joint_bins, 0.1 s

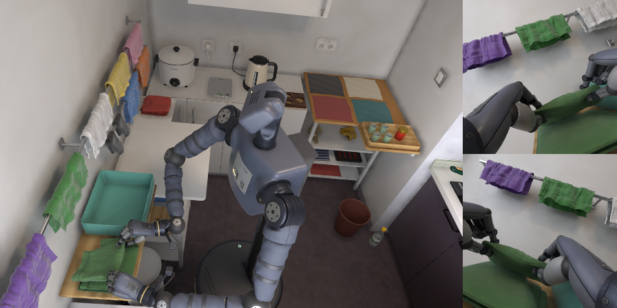R joints 43 18 -89 92 -52 -83 115, 588 -10 173, 85 7 -52, 52 -22 82, 0, tips 15 36 124, 16 53 126, 6 45 63, -10 43 56, -22 42 51. L joints 24 31 -38 80 -21 19 73, 634 99 173, 53 -67 -52, -53 23 -82, 0, tips 14 -34 125, 17 -52 126, 6 -45 63, -10 -43 56, -22 -42 51. Torso joints 849. Base. Camera 527 678 1370, -32 -61 -73, -92 37 9

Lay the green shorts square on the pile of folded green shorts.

126 127 128 128 128 127 128 0 128 128 128 128 128 128 128 128 128 128 128 128 128 128 128 124 128 130 129 128 129 126 0 128 128 128 128 128 128 128 128 128 128 128 128 128 128 128 128 128 128 128
